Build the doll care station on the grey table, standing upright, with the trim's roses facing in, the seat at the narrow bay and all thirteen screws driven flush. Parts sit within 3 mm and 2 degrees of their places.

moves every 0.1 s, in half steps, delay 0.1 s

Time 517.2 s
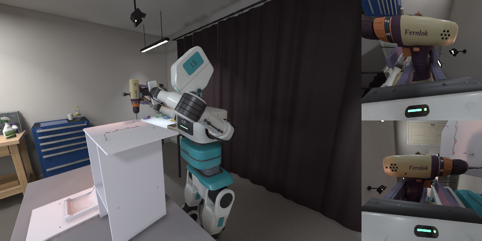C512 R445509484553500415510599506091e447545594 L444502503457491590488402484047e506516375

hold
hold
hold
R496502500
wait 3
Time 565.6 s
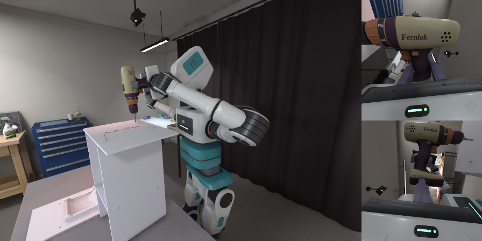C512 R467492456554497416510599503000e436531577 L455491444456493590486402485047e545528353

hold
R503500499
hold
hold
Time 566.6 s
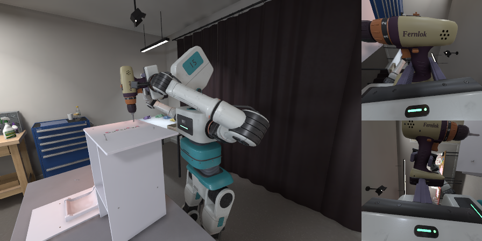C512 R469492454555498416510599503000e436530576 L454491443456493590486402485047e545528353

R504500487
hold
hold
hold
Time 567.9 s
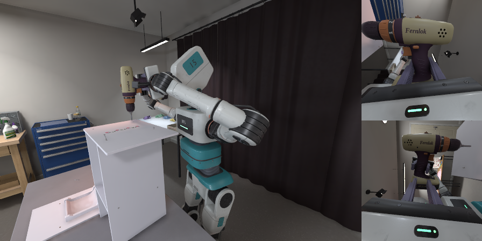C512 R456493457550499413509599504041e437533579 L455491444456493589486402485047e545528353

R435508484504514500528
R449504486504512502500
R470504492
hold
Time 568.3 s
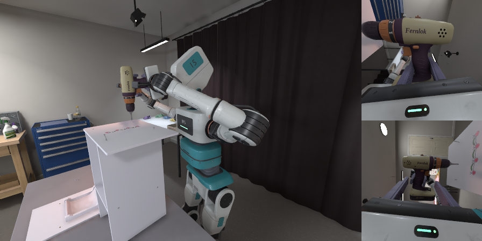C512 R441495453540502408509599507090e436531577 L454491444456493589486402485047e545528354

hold
hold
hold
hold
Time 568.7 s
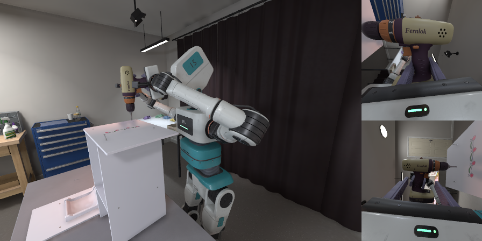C512 R440496453540502408509599507090e436531577 L455491444456493589486402485047e545528354

hold
hold
hold
R504498502
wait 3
B497500505
B487500518
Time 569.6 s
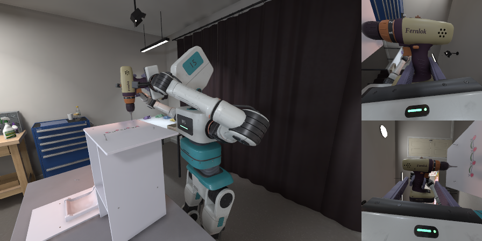C512 R440495453540502408509599507090e436531577 L455491444456493589486402485047e545528353

R504498500 B477499532
R512496499 B474499537
B480500528
hold
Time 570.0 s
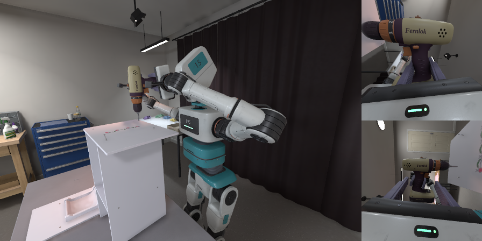C512 R451495449547502412509599507090e436531572 L466491442449493586487402484047e563528359

R490502501
hold
R501500503
hold
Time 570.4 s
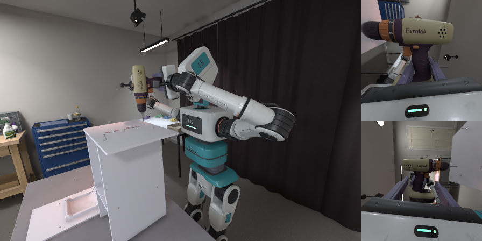C512 R452496448549502413509599508090e436531571 L467491441447493585487402484047e567528360

hold
hold
R518498502498498499500 L514478508498500499500
R540496504497496501500 L533460516495500497500
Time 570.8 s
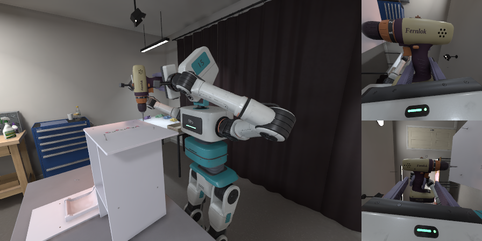C512 R453495448549502413509599508090e436531571 L468491441447493584487402484047e567528360

R552494507497496501500 L551466517492500497500
R552492507497496501500 L554486512494500499500
R541494502498496499500 L540508504496502500500
R529496502498496499500 L525518497497502501500
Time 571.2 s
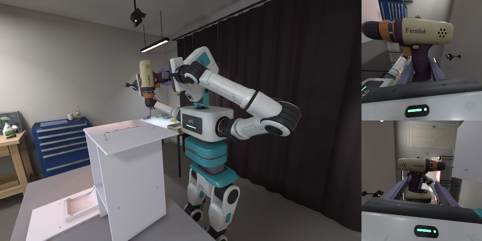C512 R464494449552501414508599506090e437531572 L478487444447499585484402488047e574526362

R515500502 L511514497
hold
hold
L500494500498500499500
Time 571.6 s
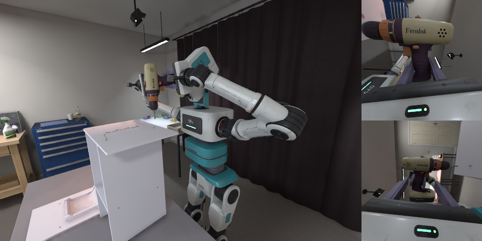C512 R467494449553500415509599505090e437531572 L480490444447499585484402489047e576527361

hold
hold
hold
hold
hold
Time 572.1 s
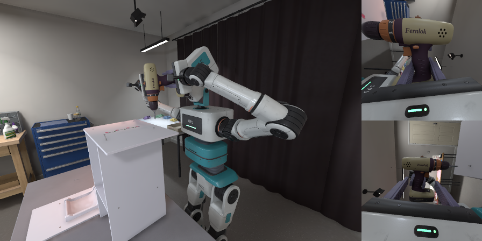C512 R466494449553500415509599505090e437531572 L480490444447500585483402490047e576527361

R514508481500504500500 L499514502505500508500
R529516461500506500500 L498530503508498510500
R534518453499508502500 L500522500506500506500
R531514453499508502500 L501502498
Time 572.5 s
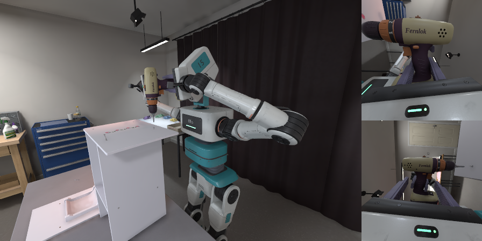C512 R471497442549500413509600505090e436529570 L480495444447494585487402485047e577532360

R530510455500506500500
R527510456
R527506456500502500500
R527504456
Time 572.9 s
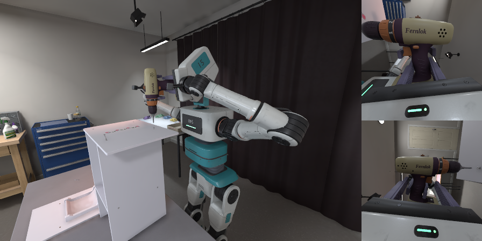C512 R477499432547500412509600505090e435524562 L480495444447495585487402486047e577532360

R525502459500502500500
R520500463
R511500479
hold
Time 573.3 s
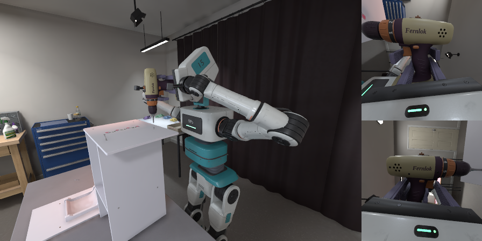C512 R481499424546500411509599505090e434520555 L480495444448494585487402486047e577532360

R501498503
hold
hold
R502500501
hold
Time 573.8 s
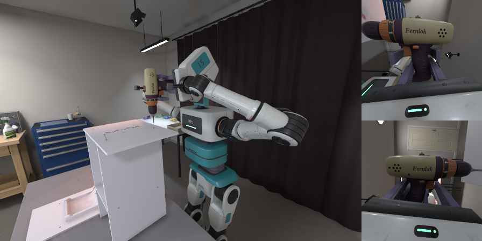C512 R481499425546500411509599505090e434520555 L480495444447495585487402486047e577532360

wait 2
R502506501 L502502501
R500512500500502500500 L503508499
R497516501 L501510498
R499514502500504500500 L501508498502500501500
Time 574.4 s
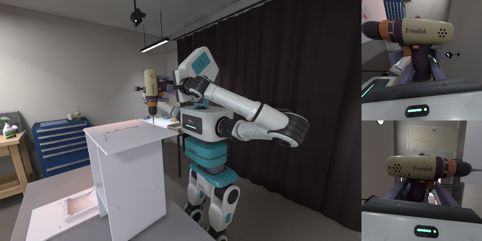C512 R481501424546500411509599505090e434520556 L480496444448495585487402486047e577533360

hold
hold
hold
R500500500
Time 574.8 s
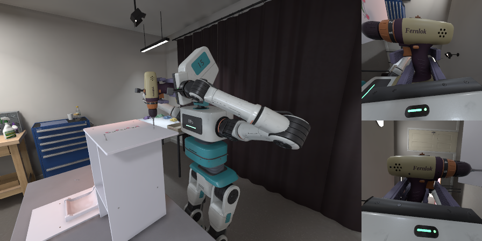C512 R481503425544500410509599504090e434520557 L480498443447494585487402485047e578534359

hold
R502500501
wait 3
R499502502 L499496502
L499498502
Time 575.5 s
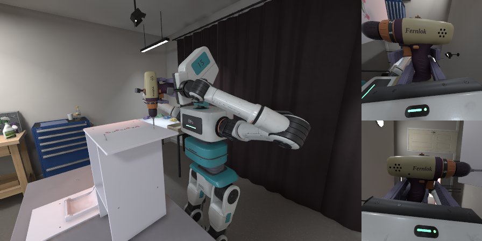C512 R481503424544500410509599504090e434520556 L480498443448494585487402485047e578534359

R500504500 L500500500
R502506501 L500502500
R502508501 L502502501
R502506501500502500500 L502502501
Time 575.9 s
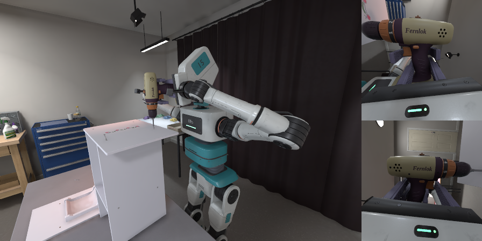C512 R481504424544500410509599504090e434521557 L479499443448494585487402485047e578535359

R502504501
L499500502
R498502499 L499500502499500497500
R500502500501500498500
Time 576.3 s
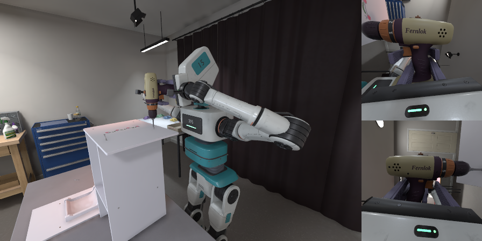C512 R481505424543500410509599504090e434521557 L480499444447494585488402485047e578535359

R500502500 L498502499502500497500
hold
hold
hold
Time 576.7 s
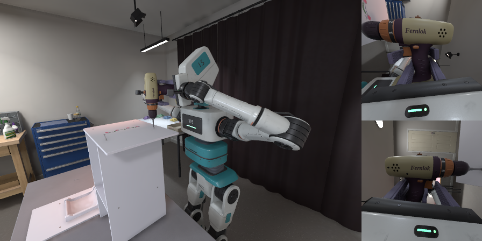C512 R481505424543500410510599505090e434521557 L480500443447493585488402485047e578535359

hold
hold
R498500499
R497500498
hold
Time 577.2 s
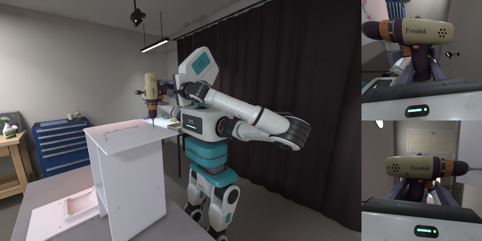C512 R480505424543500410510599505090e434521557 L480500444447494585488402485047e578535359

hold
hold
R498498499 L497498501
R498496499499500502500 L497496501501500498500
L500496500
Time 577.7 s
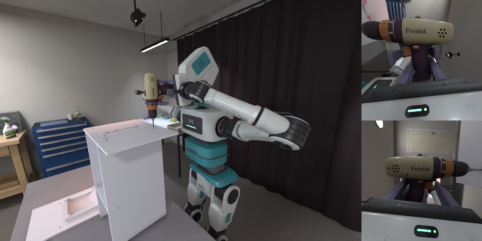C512 R480505424543500410510599505090e434521557 L479500444447494585488402485047e578535359

hold
R500498500
R502498501 L500496500
hold
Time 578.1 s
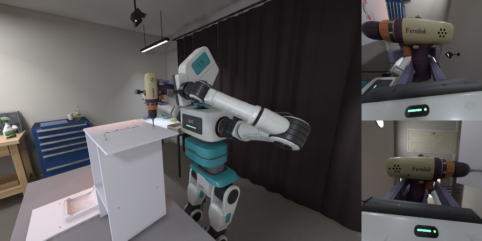C512 R480504424543500410509599504090e434521556 L480500444447494585488402485047e578535359

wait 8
R502500501
hold
hold
hold
L502496501
R502500501
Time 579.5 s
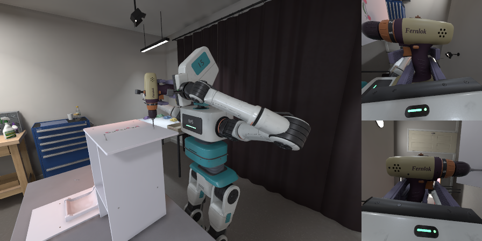C512 R480505424543500410509599504090e434521557 L480499443447494585488402485047e578535359

R503500502 L503496502
hold
L503496502
hold
hold
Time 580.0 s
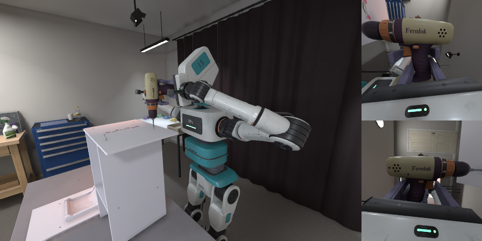C512 R481505424543500410509599504090e434521557 L480500444447494585488402485047e578535359

R502498504
hold
hold
hold
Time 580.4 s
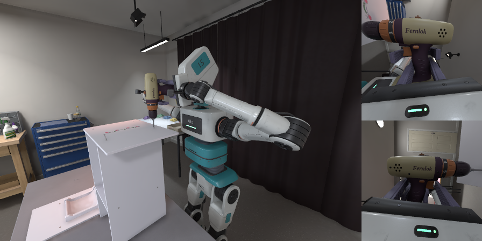C512 R481504425543500410509599504090e434521557 L480500443447494585488402485047e578535359

hold
R502500501
R502502501 L503496502501500498500
R502504501501500498460 L503498502
R502502501501500498460
R502500501501500498460
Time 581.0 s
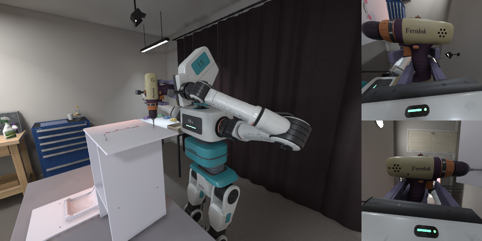C512 R481505424543500410510599504079e434521557 L480500444447494585488402485047e578535359

R502506501501500498460 L502500501
R501520498504498498490 L502502501503500495500
R501522498505498496490 L503502499
R501522498503500495490 L504504500
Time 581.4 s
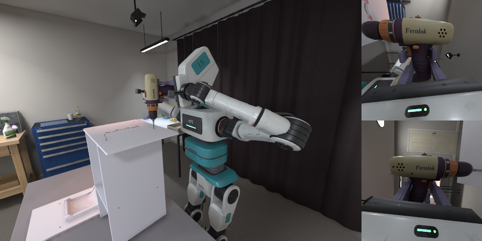C512 R481504425543500410508600504062e434521557 L480501444446493584488402485047e579536359

R501522498504500493500 L504506500
R501522498 L503506499501502494500
R501524498 L503506499
R501524498 L503508499
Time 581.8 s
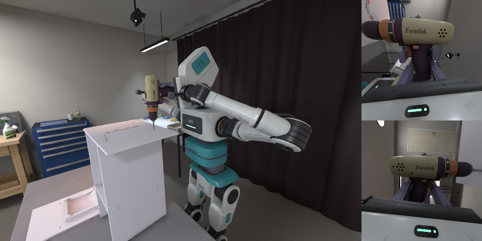C512 R481505425543500410508600503062e434522557 L480502444446493584488402485047e579536359

R499524497 L503508499
R495524497 L504508493500504493500
hold
R493524496
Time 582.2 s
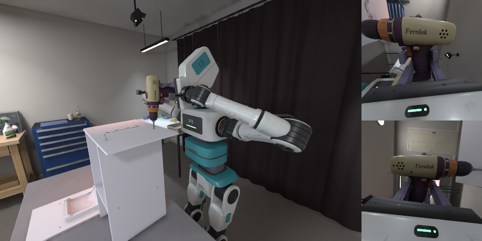C512 R482506425544500410507600503061e434522557 L480502445446492584490402484047e579537359

hold
R493524496506500490529
hold
hold
hold
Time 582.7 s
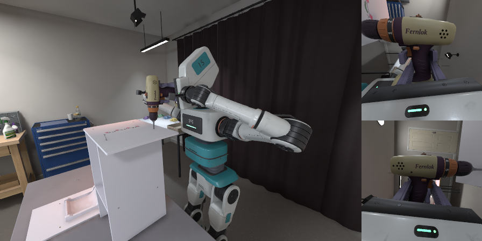C512 R482506425544500410507600504066e434522557 L480502445446492584490402484047e579537359

hold
hold
hold
hold
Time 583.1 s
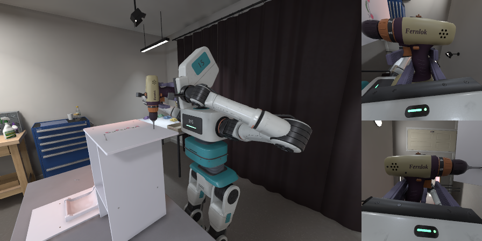C512 R482509425544501410510599505090e433523557 L480502444448493585488402485047e579537359

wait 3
L498508499
hold
R492496497 L498502499
R494472499500498500500 L498478499
R495446497501496503500 L498450496500500496500e494470506
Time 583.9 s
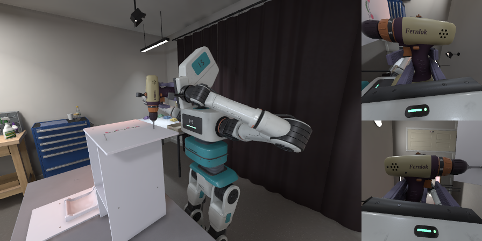C512 R481508425544500410511599506090e434522557 L480502444448494585488402485047e578536359

R491440488501494506500 L488432485500498500500e483460508
R475450475501494506500 L474438474497498505500
R451474458500492504500 L447464456
R432494443499494502500 L428484441499498502500
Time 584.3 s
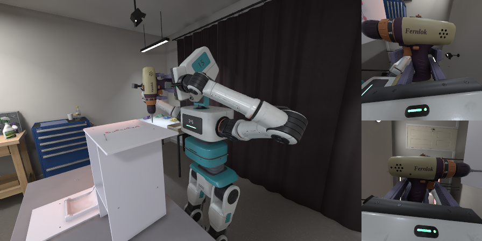C512 R477496421548503413506600507090e433519548 L476491440448496585486402486047e572529360

R426502437 L422496435
R428502439498500499500e489514434 L426496437499498502500
R429500440497500498500e493514435 L429494440
R428500439498500496500 L429494440500498500500
